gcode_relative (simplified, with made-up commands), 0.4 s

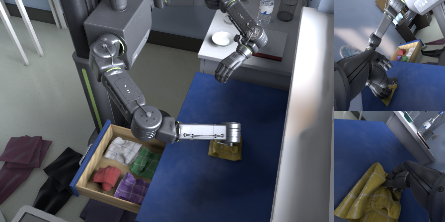R 558 -207 124, 1 0 -100, -5 100 0, 0, tips 13 36 106, 18 47 106, 3 42 107, -11 38 102, -23 40 92. L 486 -44 295, -19 -28 -94, 54 77 -34, 29, tips 13 -18 104, 18 -60 105, 3 -60 105, -10 -60 102, -23 -62 92. Base. Camera 606 -992 1217, -23 60 -77, 95 32 -3

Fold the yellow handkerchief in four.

T1 G91 G1 X-0.1 Y-1.1 Z13.5 A0.1 B0.3 C-0.3 S0.0
T2 G91 G1 X0.0 Y0.0 Z0.0 A0.0 B0.0 C0.0 S29.3
